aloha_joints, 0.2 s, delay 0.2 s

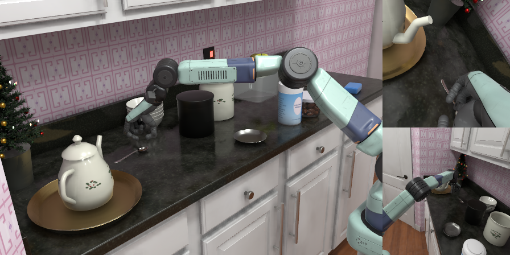R joints 76 52 42 46 -37 59 8, 415 -638 84, -7 7 -100, 58 -81 -9, 12, tips 17 26 106, 18 64 108, 6 43 74, -10 40 66, -21 39 60. Camera 1059 313 583, -62 -69 -38, -73 68 -5
[1.328, 0.907, 0.733, 0.809, -0.645, 1.028, 0.140, 0.13, 0.017, 0.026, 0.106, 0.018, 0.064, 0.108, 0.006, 0.043, 0.074, -0.010, 0.040, 0.066, -0.021, 0.039, 0.060]

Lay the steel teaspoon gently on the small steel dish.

[1.154, 1.043, 0.421, 0.580, -0.772, 1.053, 0.731, 0.10, 0.017, 0.029, 0.107, 0.018, 0.063, 0.108, 0.007, 0.043, 0.075, -0.010, 0.040, 0.067, -0.021, 0.039, 0.060]
